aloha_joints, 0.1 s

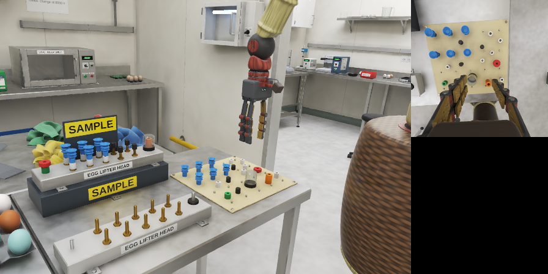R joints -7 18 36 99 -1 26 5, 525 62 1017, -1 -1 -100, 5 -100 1, 59. Torso joints 411. Base. Camera -159 793 1319, 75 -59 -31, -60 -80 5
[-0.127, 0.318, 0.634, 1.734, -0.014, 0.459, 0.089, 0.45, 0.411, 0.000, 0.000, 0.000]

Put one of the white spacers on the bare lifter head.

[-0.212, 0.384, 0.643, 1.682, 0.013, 0.438, 0.142, 0.21, 0.411, 0.000, 0.000, 0.000]
